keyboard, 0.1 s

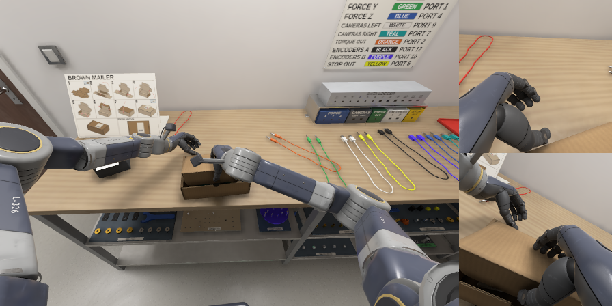R -51 481 421, -28 95 16, -10 -19 98, 69, tips 14 5 124, 21 88 125, 4 90 125, -12 90 122, -28 91 109. L -137 525 564, 70 71 6, 9 0 -100, 44, tips 15 -18 124, 21 -76 125, 4 -77 125, -13 -78 121, -27 -79 109. Base. Head -5 44. Camera 1473, 0 70 72, 100 0 0

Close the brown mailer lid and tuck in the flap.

R> a3 f1 s4 k3 x14 L> z4 thumb 0 1 0
